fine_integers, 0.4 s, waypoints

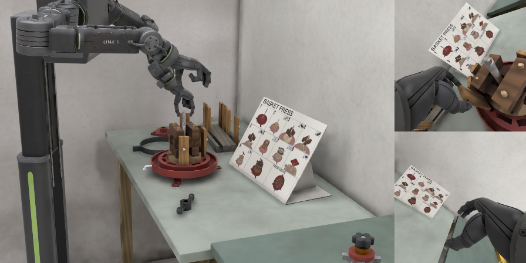R 492 -330 450, 20 19 -96, 89 38 26, 59, tips 12 4 105, 20 75 105, 6 75 106, -9 34 55, -18 33 50. L 398 211 211, 1 0 -100, -100 -10 -1, 21, tips 14 -16 105, 13 -61 105, 5 -38 53, -9 -35 47, -18 -35 43. Base. Camera 674 -1974 847, -10 95 -31, 99 11 1
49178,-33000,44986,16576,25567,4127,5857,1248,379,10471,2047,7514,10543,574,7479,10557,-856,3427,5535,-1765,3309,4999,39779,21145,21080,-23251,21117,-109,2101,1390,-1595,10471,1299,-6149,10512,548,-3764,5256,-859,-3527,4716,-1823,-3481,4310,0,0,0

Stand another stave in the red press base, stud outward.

49182,-32981,44996,16573,25565,4138,5876,1233,392,10472,2042,7496,10544,571,7497,10559,-863,3431,5467,-1811,3316,4949,39762,21043,19965,-23418,20941,-87,554,1390,-2895,10171,1435,-4861,10238,548,-3766,5248,-859,-3627,4716,-1790,-3487,4327,6,5,-2
